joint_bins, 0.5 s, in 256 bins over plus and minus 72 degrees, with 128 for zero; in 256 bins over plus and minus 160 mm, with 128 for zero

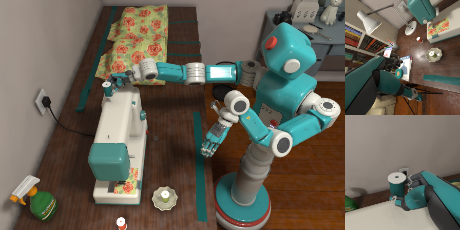R joints 92 44 -36 43 19 -58 88, 519 -432 346, 82 3 -57, 9 -99 9, 14, tips 12 14 82, 10 47 83, 4 30 41, -6 28 37, -14 28 34. L joints 86 -11 -36 76 19 -116 43, 414 -40 303, 0 0 -100, -100 0 0, 63, tips 10 8 81, 14 -69 82, 3 -70 83, -8 -70 80, -19 -69 68. Torso joints 335. Camera 843 225 987, -47 -48 -74, -72 70 0

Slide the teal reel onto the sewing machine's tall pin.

122 130 129 133 128 129 131 2 128 128 128 128 128 128 128 128 128 128 128 128 128 128 128 128 128 128 128 128 128 128 255 128 128 128 128 128 128 128 128 128 128 128 128 128 128 128 128
